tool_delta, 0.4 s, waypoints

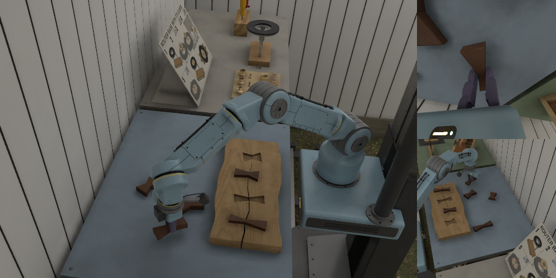R -78 922 731, 0 100 0, 50 0 -87, 16. Camera 970, 2 64 77, 100 -3 0

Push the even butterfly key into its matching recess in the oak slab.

R561504457500500517485
